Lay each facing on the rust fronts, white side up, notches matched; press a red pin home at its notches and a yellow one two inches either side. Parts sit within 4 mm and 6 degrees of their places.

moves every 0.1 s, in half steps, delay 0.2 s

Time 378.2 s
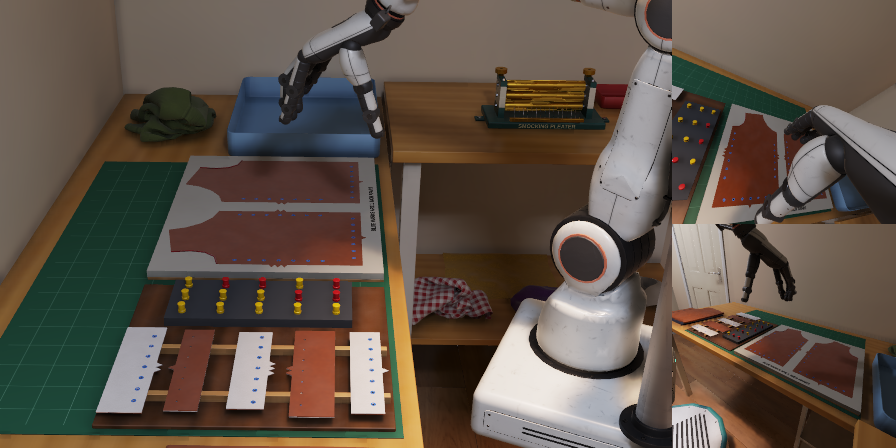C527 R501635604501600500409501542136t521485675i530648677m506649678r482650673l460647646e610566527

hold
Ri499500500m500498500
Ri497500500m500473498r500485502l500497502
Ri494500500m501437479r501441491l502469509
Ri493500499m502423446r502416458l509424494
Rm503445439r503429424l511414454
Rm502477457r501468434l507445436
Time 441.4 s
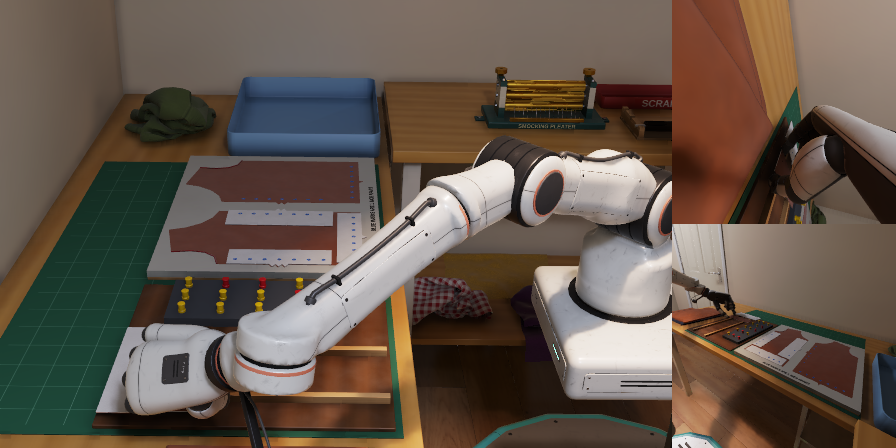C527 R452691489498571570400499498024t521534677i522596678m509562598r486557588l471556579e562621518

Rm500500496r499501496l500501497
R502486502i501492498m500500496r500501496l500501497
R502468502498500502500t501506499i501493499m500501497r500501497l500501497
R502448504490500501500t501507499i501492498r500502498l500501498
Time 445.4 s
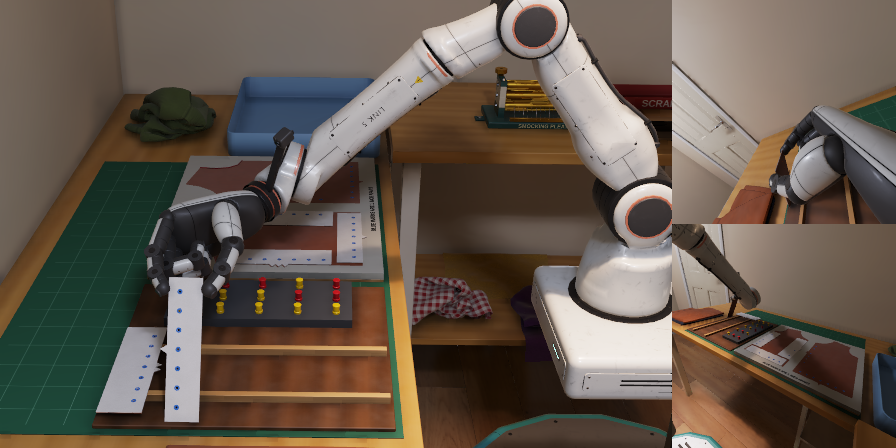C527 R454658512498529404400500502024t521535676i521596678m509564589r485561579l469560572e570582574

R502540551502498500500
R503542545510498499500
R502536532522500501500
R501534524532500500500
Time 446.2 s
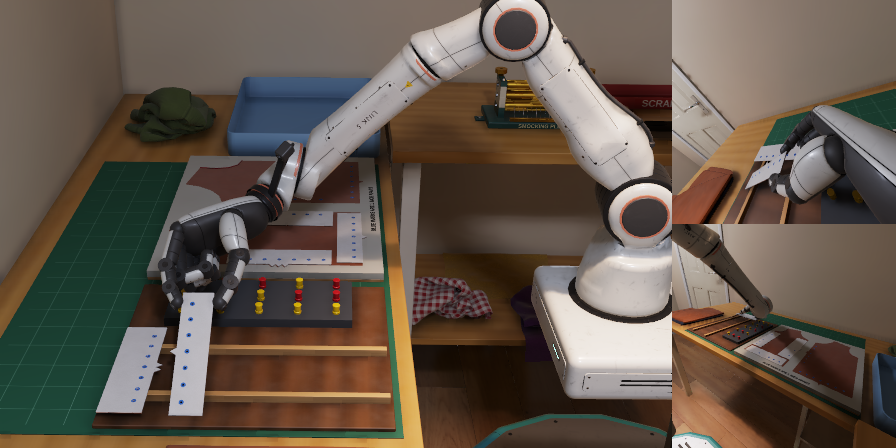C527 R454676530499551414400500501024t521535677i521596678m509564589r485561579l469560572e569584579

hold
hold
hold
hold
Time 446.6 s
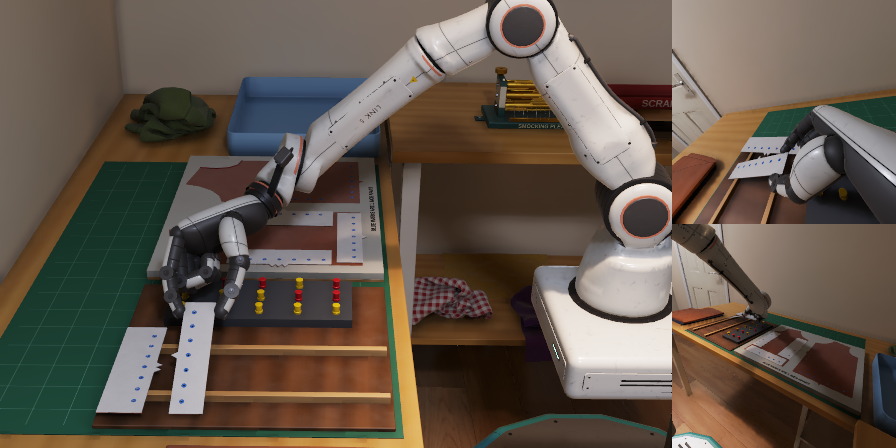C527 R454680531499560420400500501024t521535677i521596678m509564589r485561579l469560572e570583578

hold
R502498498
hold
R502498498
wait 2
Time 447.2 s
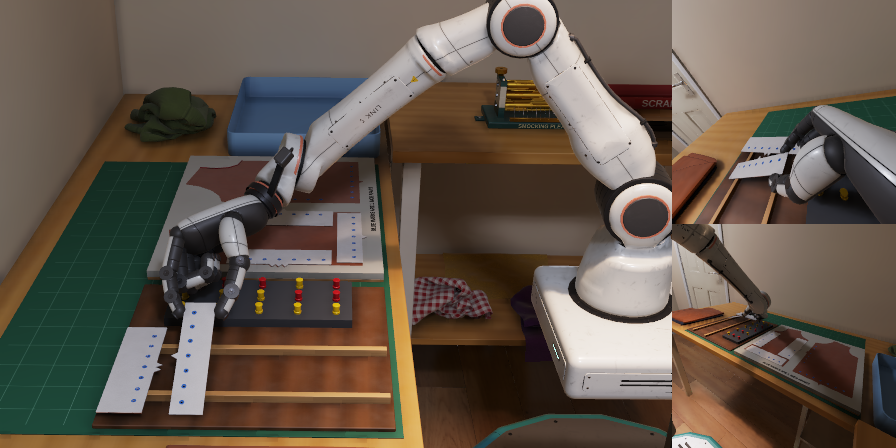C527 R454680531499560420400500501024t521535677i521596678m509564589r485561579l469560572e570583578

Rt500508499i501493499
Rt500503500i500497500
Rt500499500i500501500
hold
Rt500498500i500502500
Rt500498500i500502500
Rt500496500i500504500
Ri500504500m500499504r500499502l500499502
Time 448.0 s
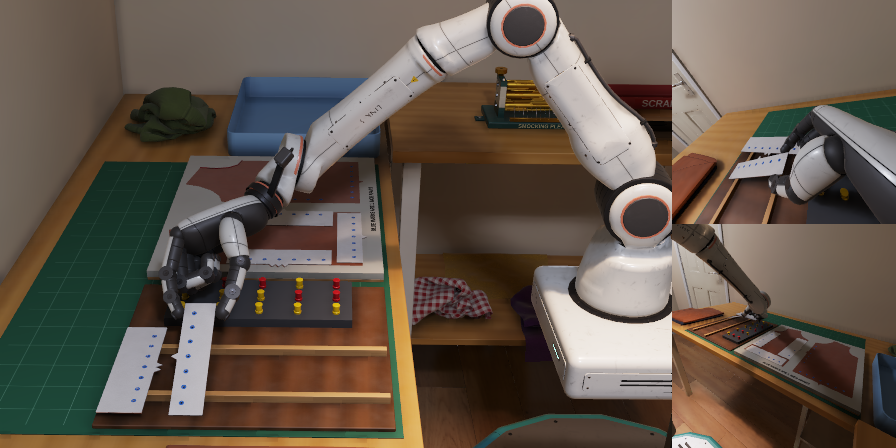C527 R454680531499560420400500501027t521533677i521599678m509564589r485561579l469560572e570583578

Rm500498509r501495505l501496504
Rt501500500m500497511r500497508l500498506
Rm500499510r500499505l502497505
R502498498504500500500m499501507r500500504l501499507
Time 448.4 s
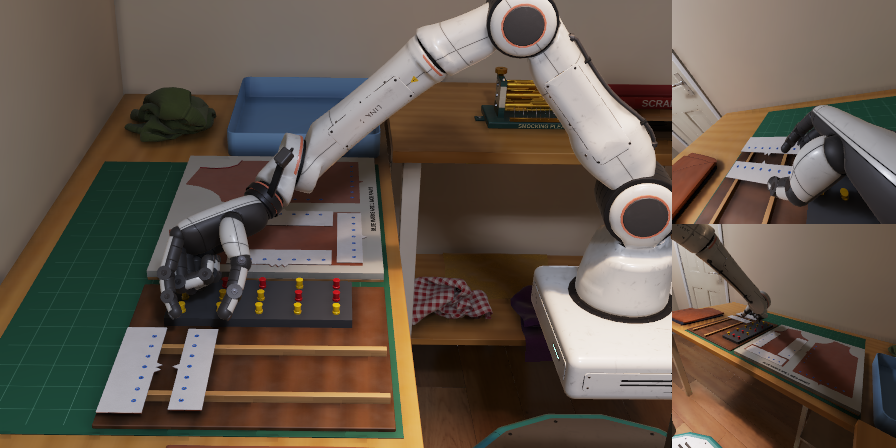C527 R454680531499560420400500501032t521529677i521603678m509562596r486558583l469557575e570583578

R501496494510500501500m500500503r500500503l501499506
R501494490516500500500m500501503r500500503l500501504
R502494486522500501500r500500503l501500502
R502492482528500501500r500500503
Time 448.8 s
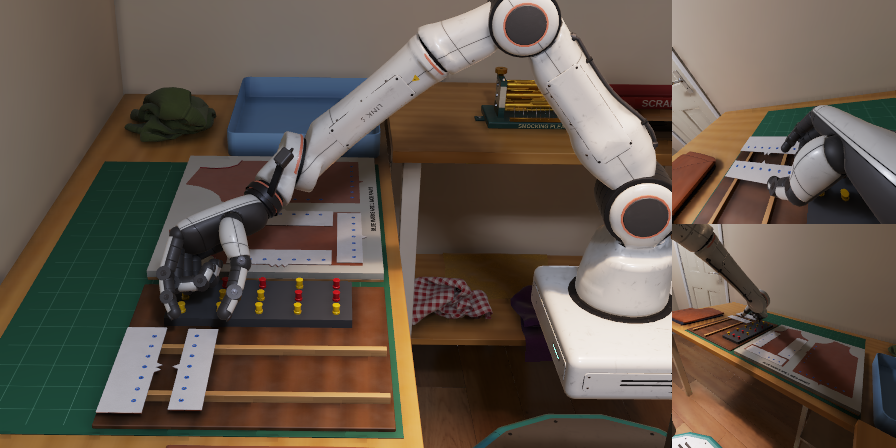C527 R454680530499564423400500501031t521530677i521603678m509561604r486557589l469555583e571581577

R502490480532500500500r500500503l501500501
R503490478536500500500
R503490478536500500500
R502492480532500502500r500500501
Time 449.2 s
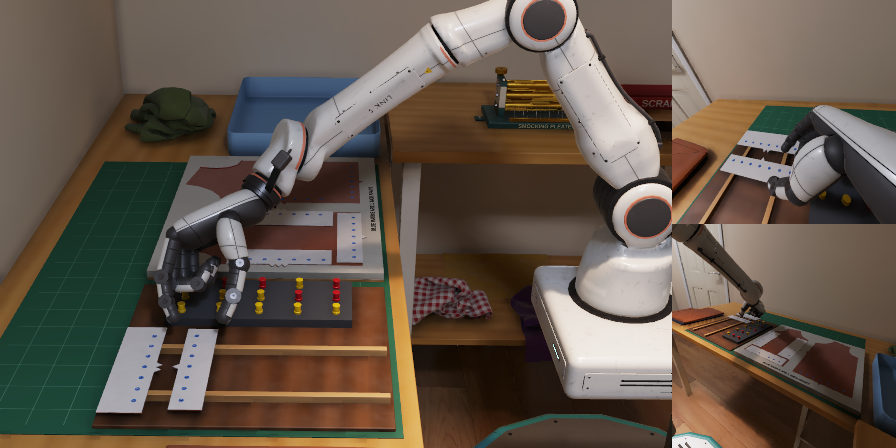C527 R454679527500579439400500501032t521530677i521603678m509562605r486557593l470555584e577578572

R500494482530500502500
R502498482528500501500
R502500482526500501500
R502504484526500501500
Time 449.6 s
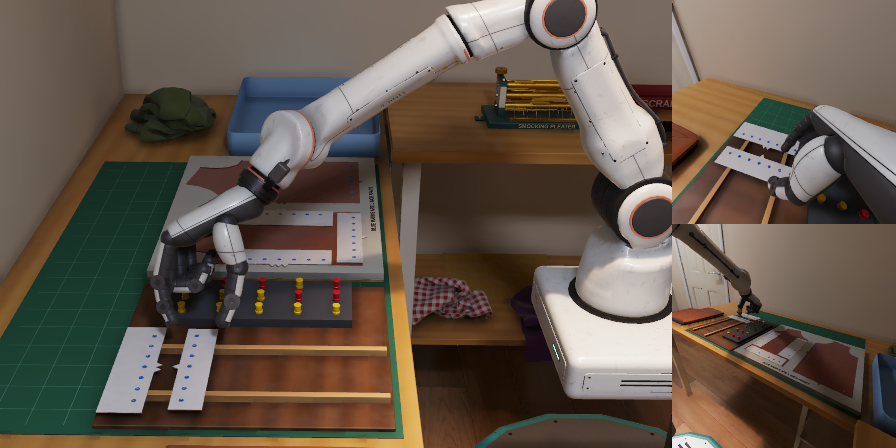C527 R454679524499591459400499501032t521530677i521603678m509562605r486557594l470556585e579577567

R502508484526500499500
R502510482526500499500
R502510482528500501500
R502510486526500501500
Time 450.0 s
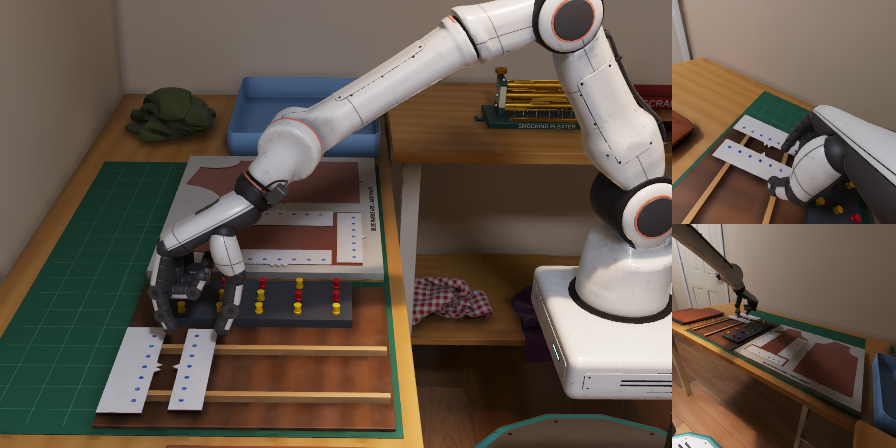C527 R454681521499597478400499500032t521530677i521603678m509562605r486557594l470556585e579577562

R501510488524500501500
R501508490518500500500
R501504492512500501500
R502502498508500501500
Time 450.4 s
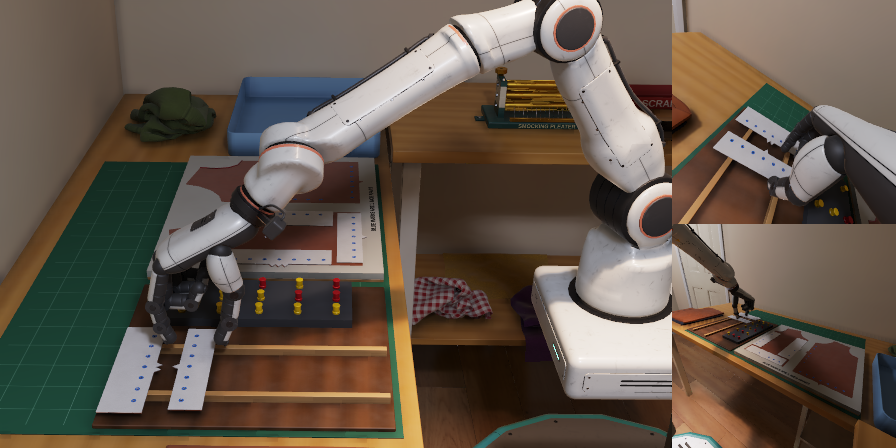C527 R454684518498600496400498500032t521530677i521603678m509562605r486557594l470556585e577579557

hold
hold
hold
hold
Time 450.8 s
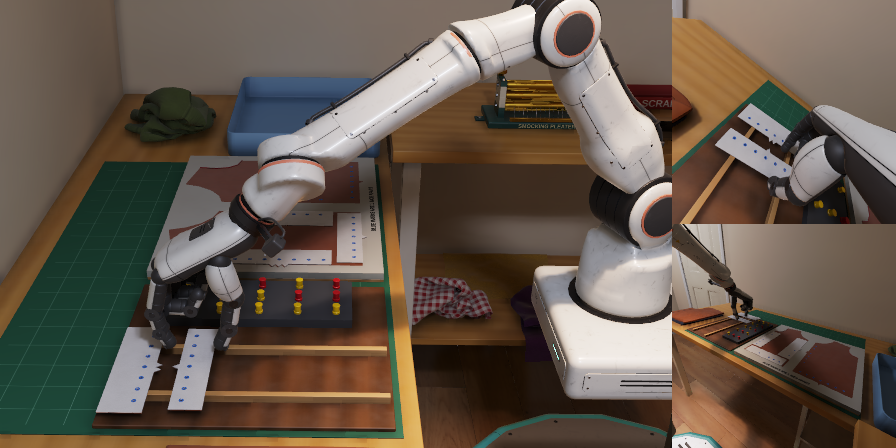C527 R454684518498600501400498500032t521530677i521603678m509562605r486557594l470556585e577580556

R502498504
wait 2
R502496502
R502500502
R502504504
R503510504498498500500
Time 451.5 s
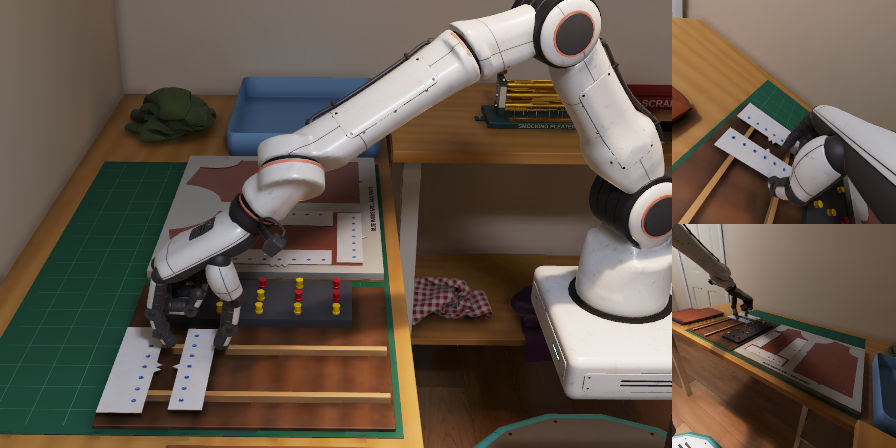C527 R453684518498600501400498500032t521530677i521603678m509562605r486557594l470556585e577580556

R503510504
R503510504
R504508502
R504508500
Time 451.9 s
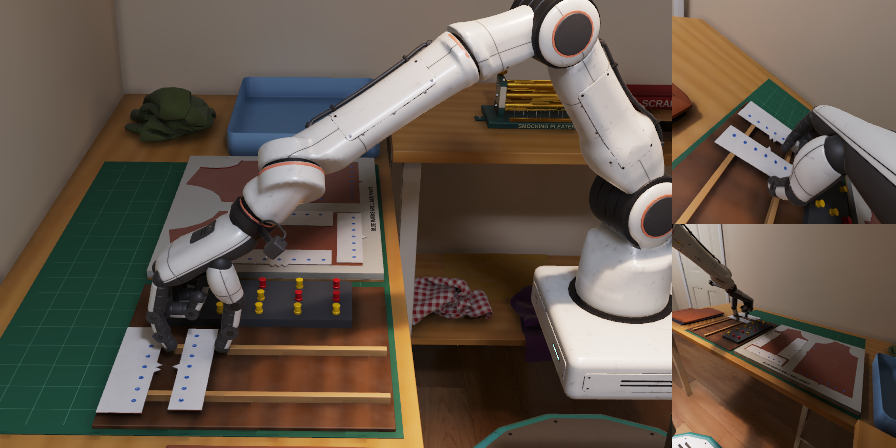C527 R454686519498600500400498499032t521530677i521603678m509562605r486557594l470556585e576580557

R502508500
R502508500
R502506502
R502506502
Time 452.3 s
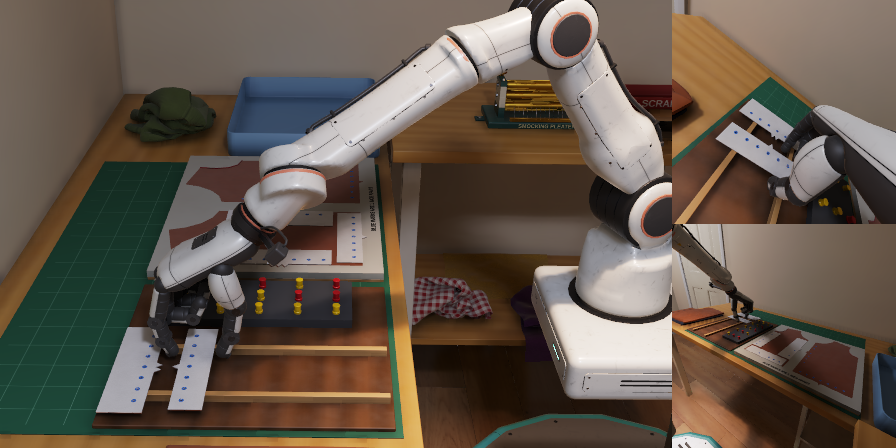C527 R454689519498600500400498499032t521530677i521603678m509562605r486557594l470556585e576580556

R500504502
R502502502
R502502502
hold
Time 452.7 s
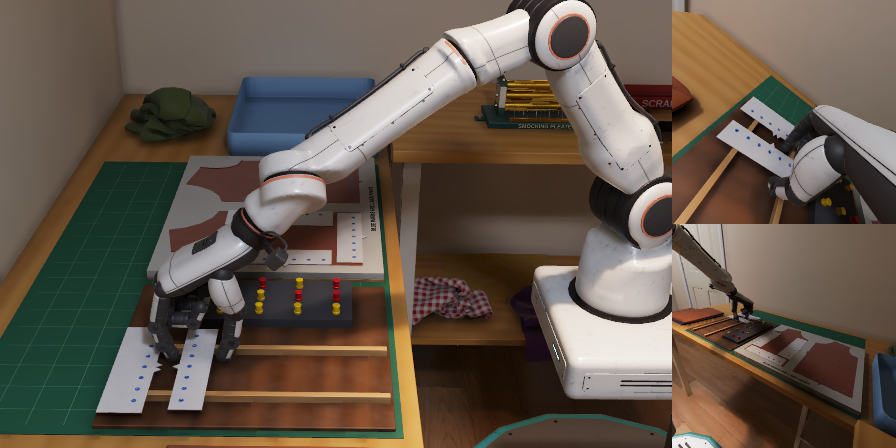C527 R454690519498600500400498499032t521530677i521603678m509562605r486557594l470556585e575581556

R502498502
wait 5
Rt500503500i500496500
Rt500505500i500494500
Rt500505500i500494500
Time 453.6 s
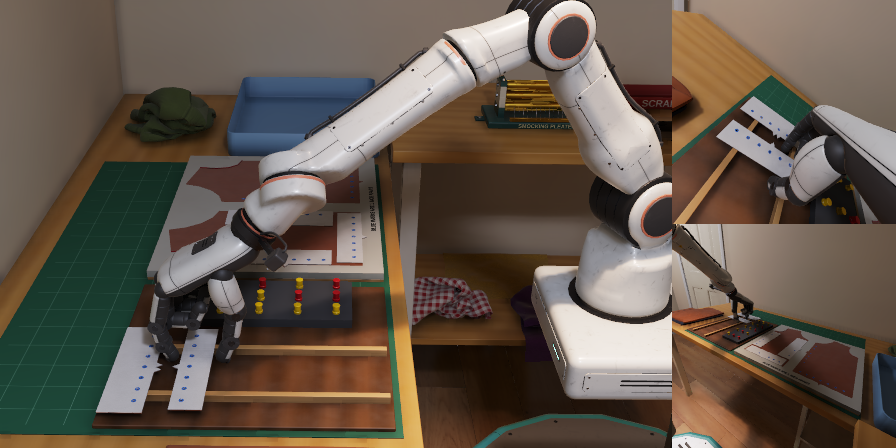C527 R454690519498600500400498499031t522530677i521603678m509562605r486557594l470556585e575581556

Rt500505500i500494500
Rt500505500i500494500
R502498500500500500500t500503499i500496499
Rt500507498i501493498m500500497r500500497l500500497
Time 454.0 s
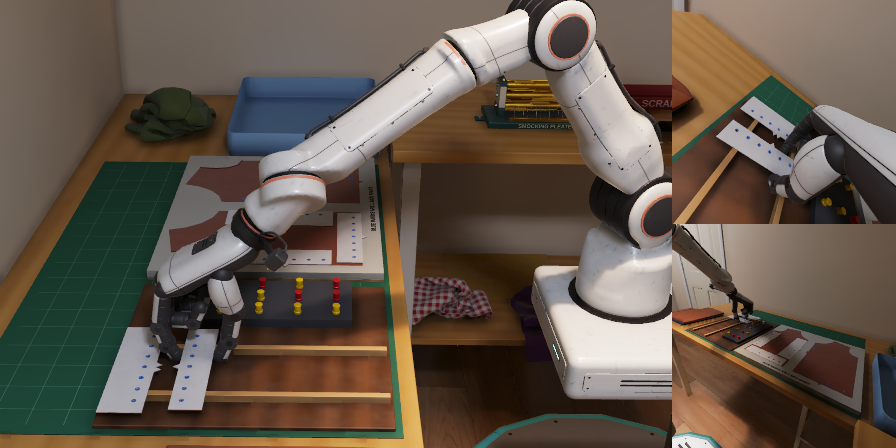C527 R454690519498600500400498499025t522534677i521598679m509562605r486557594l470556585e575581556

Rt500510497i501490497m500499495r500500496l501500496
R500496502r500500496
R500484502t501511498i501490498m500500495r500500496l501501496
R502470504m500500495r500500496
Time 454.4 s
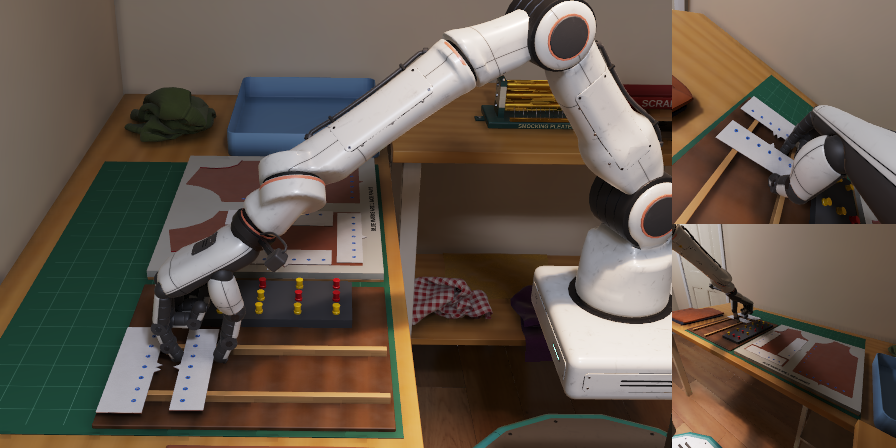C527 R454690519499600500400499499023t521535676i521596678m509562602r486557590l470556582e575581556

R505454509500504500500r500501496l501501497
R508448517500508500500m500500496r500501496l500501497
R512450530500518500500m500500496r500501496l500501497
R517462542500530500500
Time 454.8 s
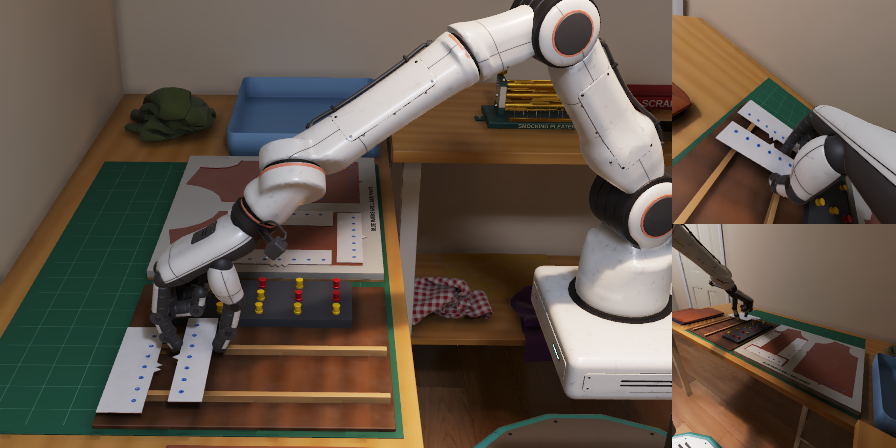C527 R454683520498600500400498501023t521535676i521596678m509561596r486558586l470557578e579578558

R520470551502534500500m500501496r499501496l500501497
R521476557502536498500
R523484559502538498500
R523488559502536498500m500502498r500502499l500501499
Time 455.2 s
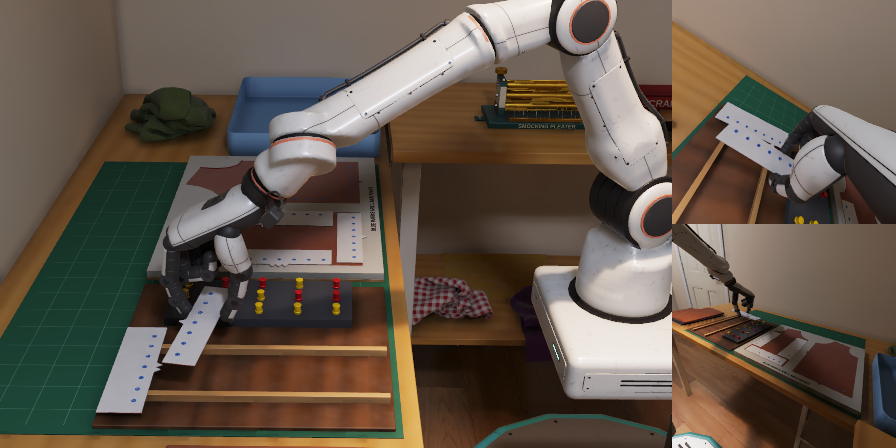C527 R458675529498600500403498523023t522535676i521596678m510562591r486558581l470558574e584575560

R525492561502536498500
R525494561502536498500
R523498561504536498500
R523500561504538498500
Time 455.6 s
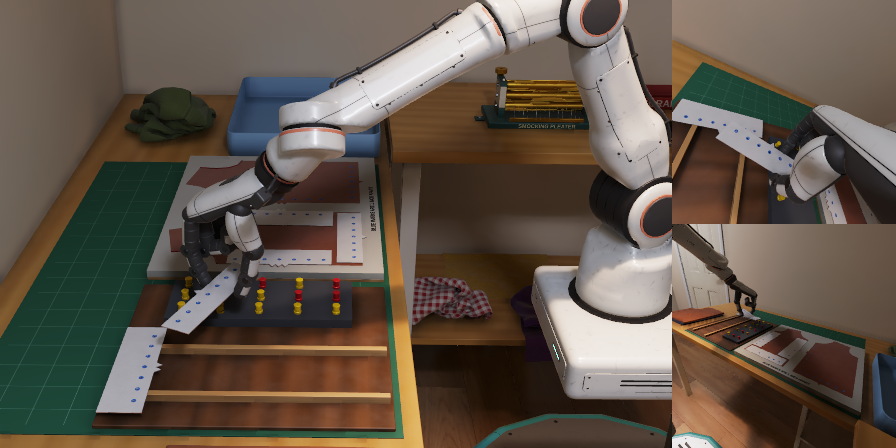C527 R463673542499600501413498549024t522535676i521596678m510564589r486560580l469560573e587573561

R523500561502536498500
R525500561502536498500
R525500561502536498500
R523500561502536498500
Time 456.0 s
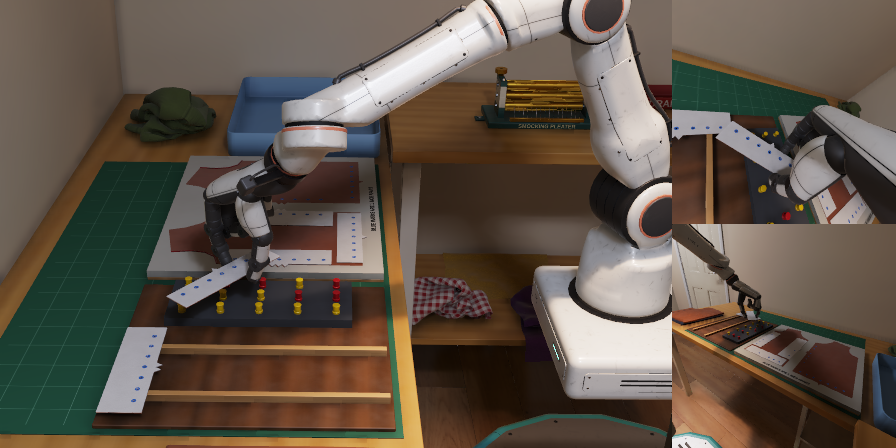C527 R468673555499600502430498571024t522535676i521596678m510564589r486560580l469560573e588573563

R523498561502538496500
R523498561502538496500
R523500561502536498500
R523502559502536498500
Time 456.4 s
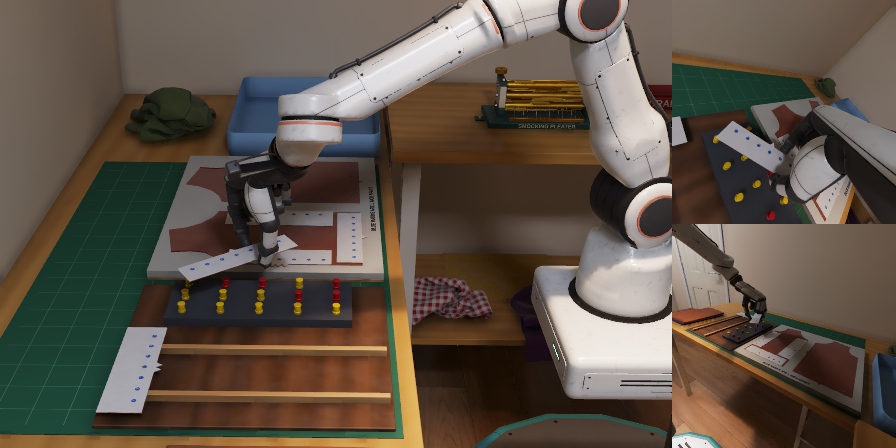C527 R473673568501600502452498588024t522535676i521596678m510564589r486560580l469560573e586573564

R525500561502538498500
R523500561500536498500
R523500561500536498500
R521500557500534496500
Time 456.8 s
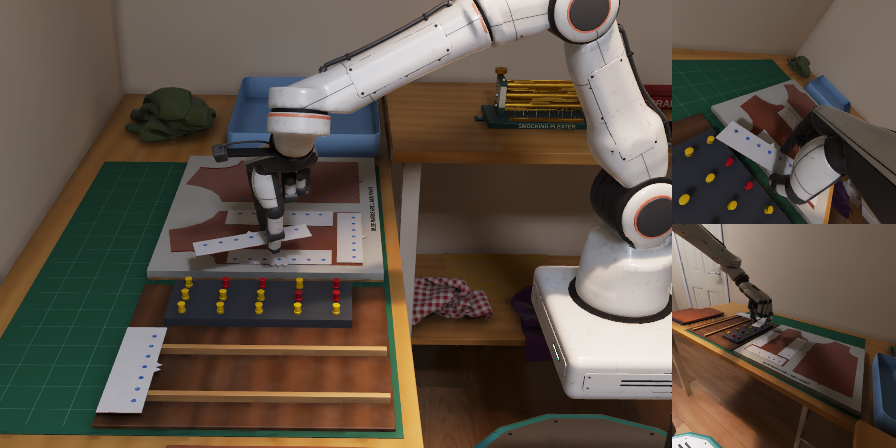C527 R477673581502600502478498597024t522535676i521596678m510564589r486560580l469560573e584574567

R514500536502522498500
R506500513
hold
hold
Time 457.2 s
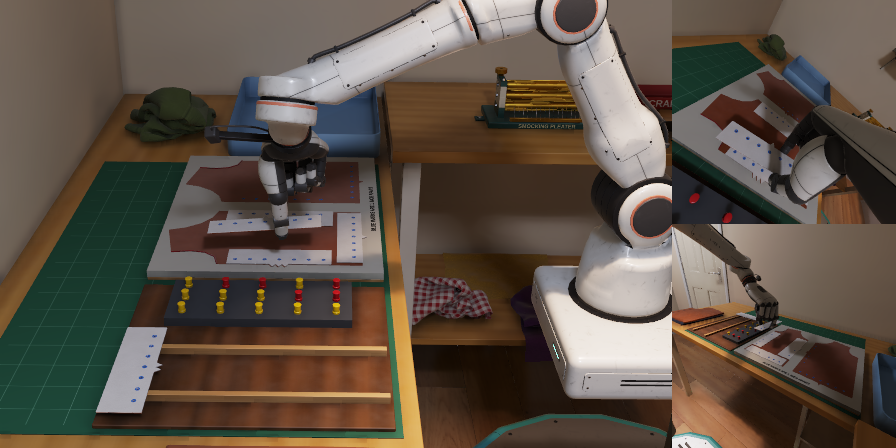C527 R481673590503600502498498600024t522535676i521596678m510564589r486560580l469560573e582575568

hold
hold
R511498526500514498500
R520498553500530498500
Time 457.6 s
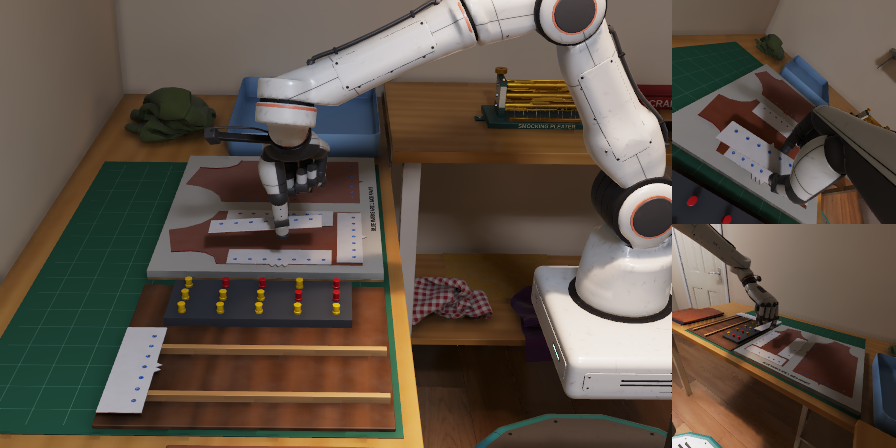C527 R481673590503600503498498600024t522535676i521596678m510564589r486560580l469560573e582575568

R523500561498536500500
R525500561498538500500
R525498561500536498500
R525498561500536498500
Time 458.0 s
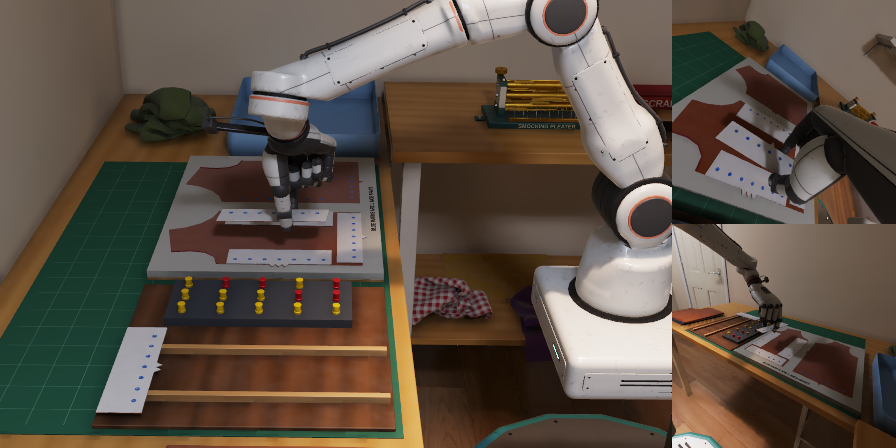C527 R485673600504600501519498598024t522535676i521596678m510564589r486560580l469560573e579577572

R523498561500536498500
R523500559500536498500
R523500559500536498500
R523500559500536498500
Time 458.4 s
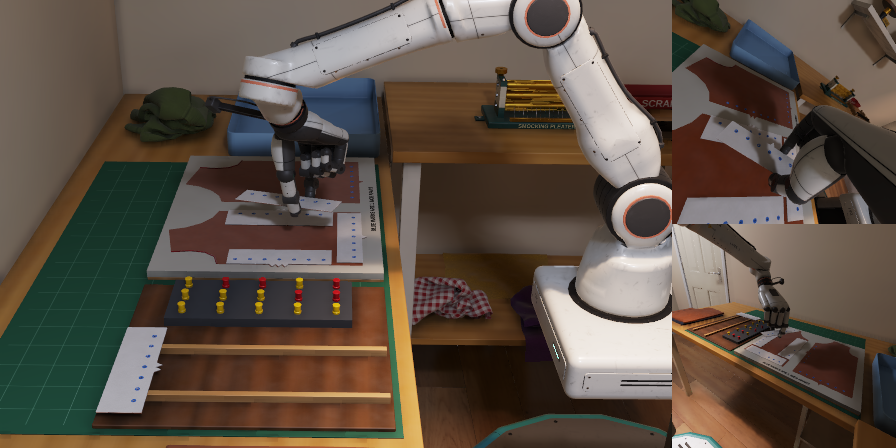C527 R490673614505600499545498589024t522535676i521596678m510564589r486560580l469560573e574579577

R523498559500536498500
R525498559500536498500
R525498561502536500500
R523500561500536500500
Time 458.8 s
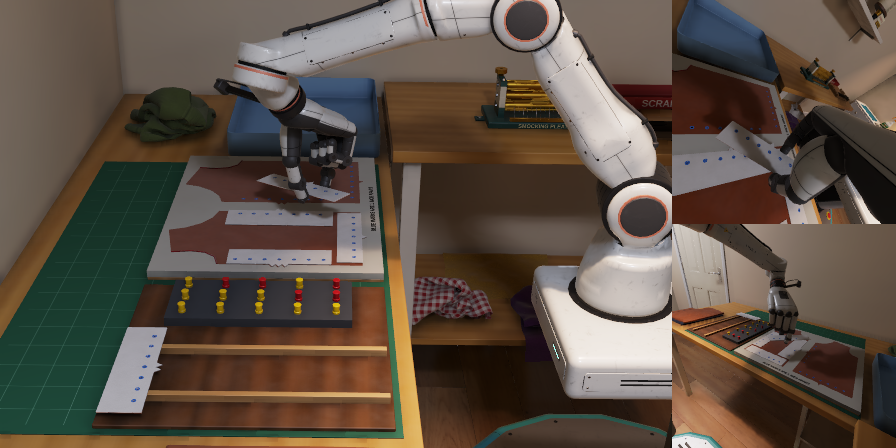C527 R495673626505600498568498573024t522535676i521596678m510564589r486560580l469560573e570583584

R523500559500534498500
R523500557500534498500
R523500557500536500500
R525502559500536500500
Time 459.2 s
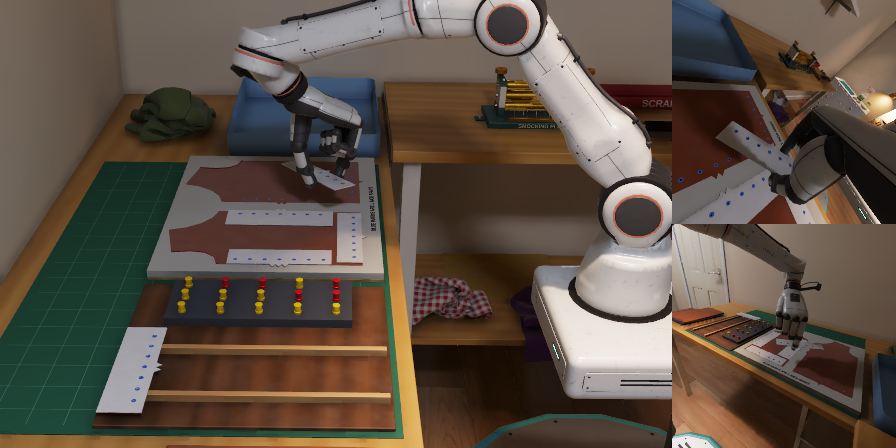C527 R500673640505600496586498552024t522535676i521596678m510564589r486560580l469560573e567587592

R525506559500534500500
R523510559500536500500
R523512557498536500500
R522516553498532500500
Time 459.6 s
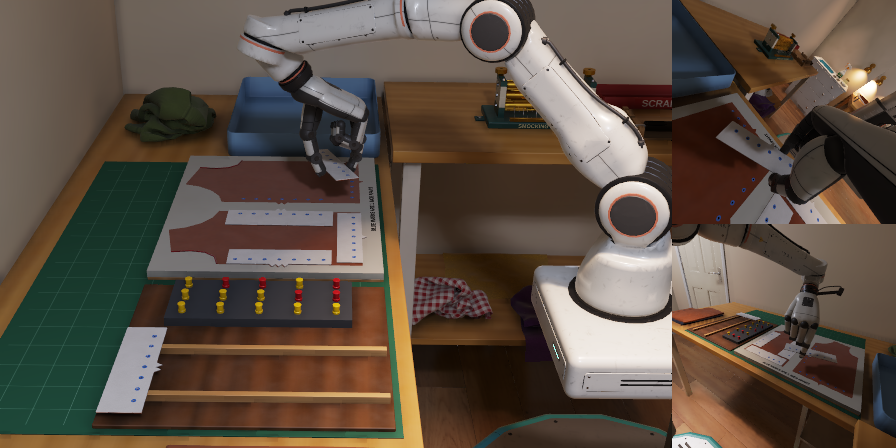C527 R505674653503600495597498526024t522535676i521596678m510564589r486560580l469560573e564593601

R520522549500528500500
R515528538500520500500
R511530522500510500500
R505528507
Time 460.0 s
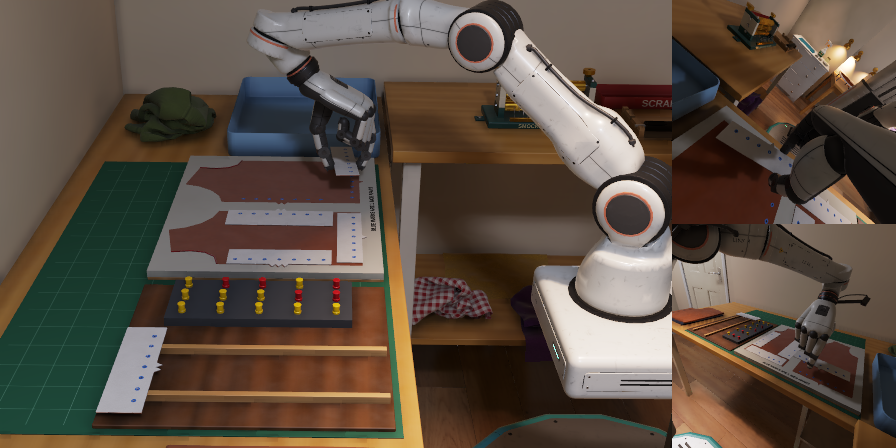C527 R509678664502600493600498503024t522535676i521596678m510564589r486560580l469560573e562601610

R502516500502500500500
hold
hold
hold
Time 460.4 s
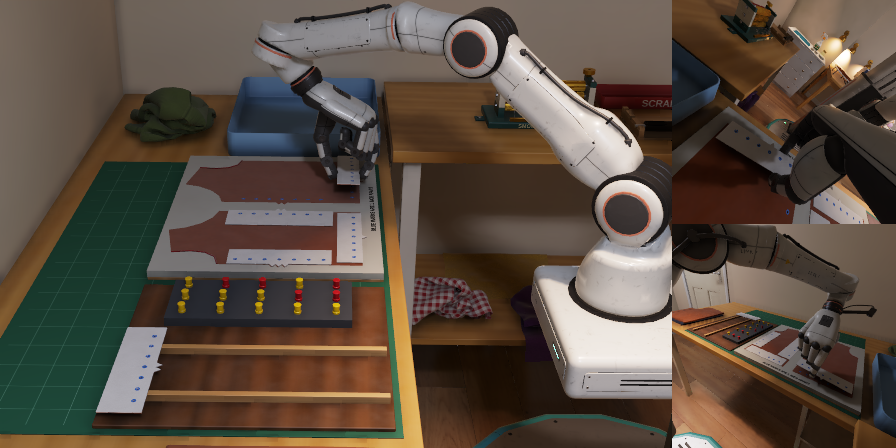C527 R510684666502600493600498500024t522535676i521596678m510564589r486560580l469560573e561602611

hold
hold
R502498498
R502500496
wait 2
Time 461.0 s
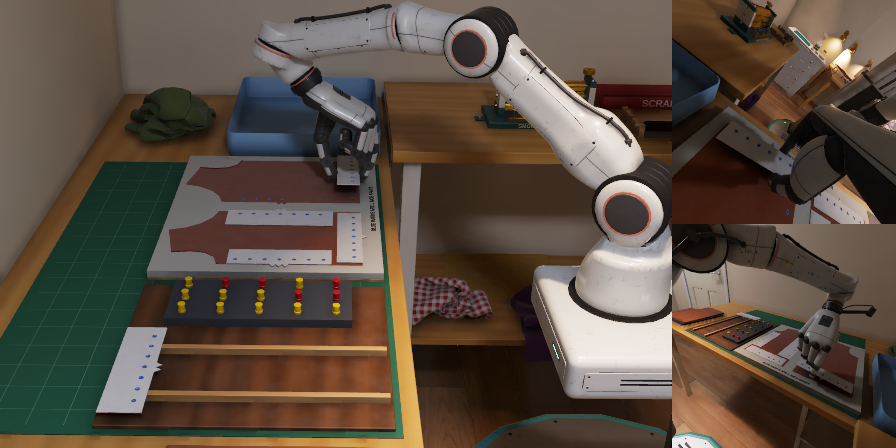C527 R510684665502600493600498500024t522535676i521596678m510564589r486560580l469560573e562601611

hold
R502504498498500500500
R502512498
R502514500498500502500
R502510500
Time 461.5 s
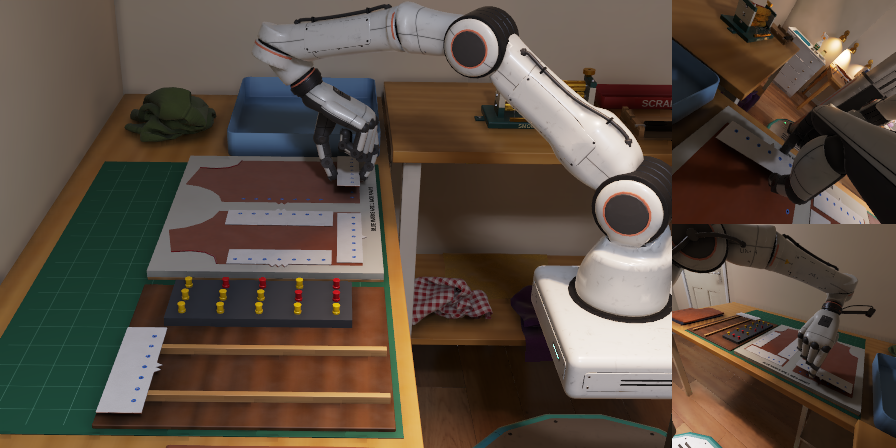C527 R510685665502600493600498500024t522535676i521596678m510564589r486560580l469560573e561602611

R502504498
hold
hold
hold
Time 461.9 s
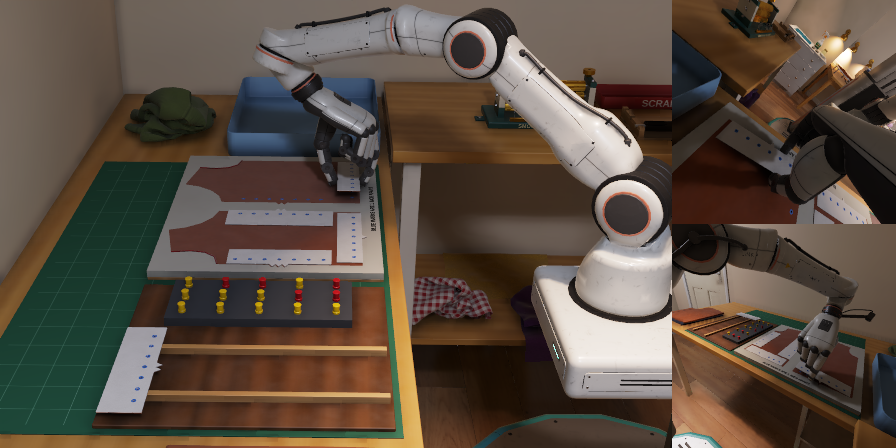C527 R510687665502600492600498500024t522535676i521596678m510564589r486560580l469560573e561602612

Rt500507499i501492498
Rt500502500i500497500
Rt500499500i500501500
Rt500499500i500502500
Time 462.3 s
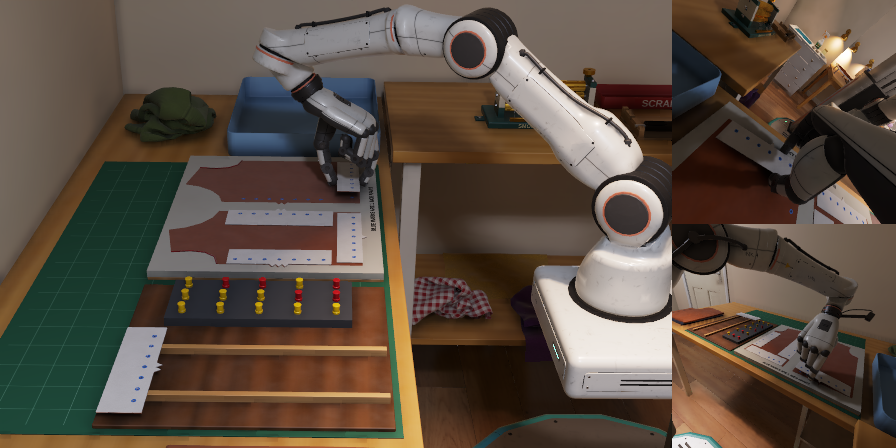C527 R510687665502600492600498500025t521534677i521596678m510564589r486560580l469560573e561602612

Rt500499500i500502500
Rt500498500i500502500
Rt500495500i500506500m500499503r500499502l500499502
Rt500489500i500511500m500499508r500498506l500500504
Rt500491500i500510500m499499508r500499505l500498505
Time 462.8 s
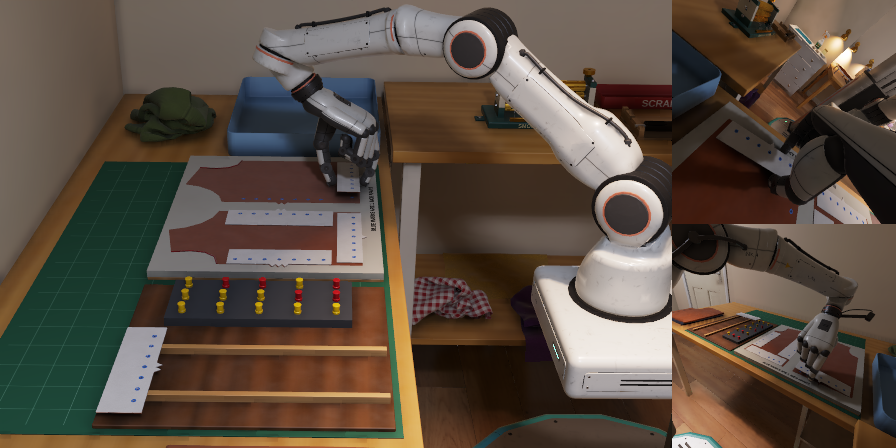C527 R510687665502600492600498500029t521532677i521599678m510564589r486560580l469560573e561602612

Rm499500509r500498509l501497508
Rm500499508
Rm500499507r500499507l501498504
R502496500r500500503l501500502
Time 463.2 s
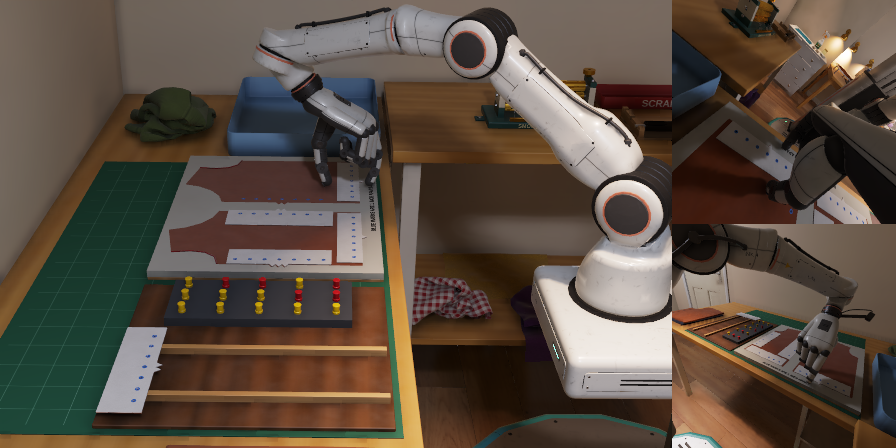C527 R510687665502600492600498500043t521523677i521610678m509563599r486557589l469556580e561602612

R502482500r500500502l501500502
R500468496m500500501
R494458481500494500500
R486460466500488500500
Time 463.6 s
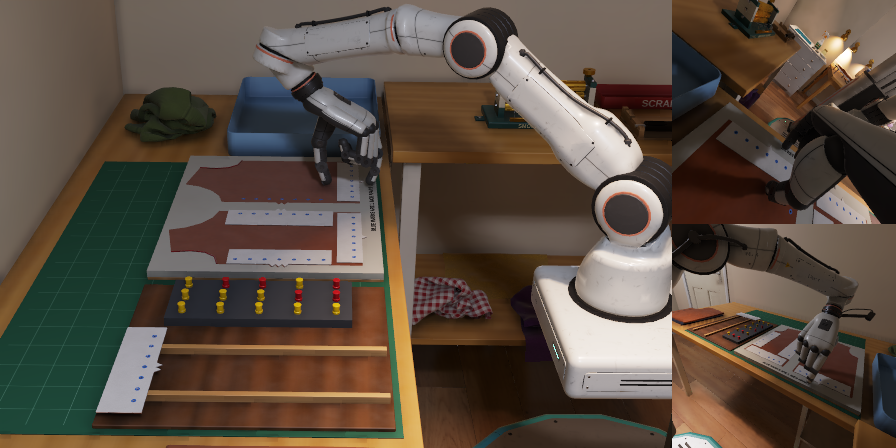C527 R510684665501600492600499500043t521522677i521611678m509562605r486557593l470556584e562601611

R479466457502478498500
R476474451502470498500
R476480449502466500500
R476486447500464500500
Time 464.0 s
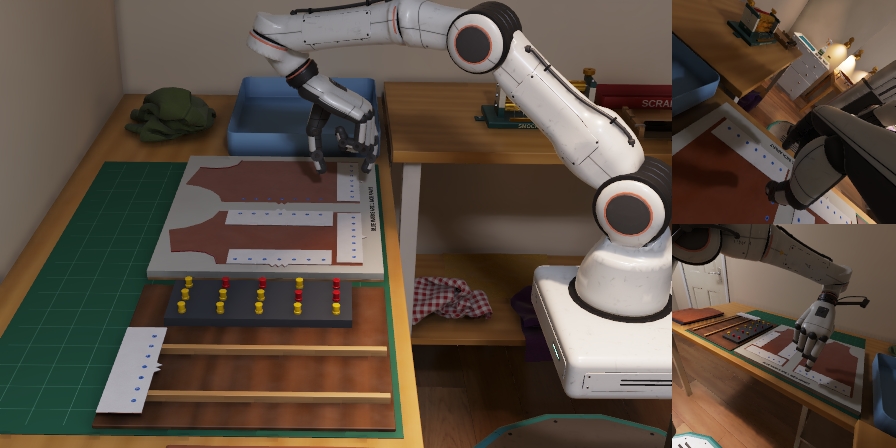C527 R506677658503600493599498513043t521522677i521611678m509562605r486557593l470556584e562597604

R474490446500464500500
R474492446500464500500
R475494445502464500500
R475496445502464502500
